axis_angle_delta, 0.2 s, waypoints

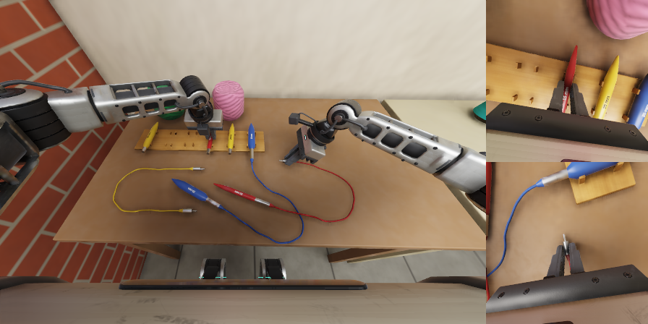R 438 -154 16, 4 41 -91, 100 -10 0, 11. L 541 119 25, 26 -1 -97, -3 -100 0, 13. Base. Head 0 54. Camera 113 0 451, 59 0 -81, 0 -100 0

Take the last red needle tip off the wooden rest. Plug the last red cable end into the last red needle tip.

right position: 0.0 0.0 0.2; gripper: 0.0
left gripper: 0.0
base: 0.0 0.0 0.0
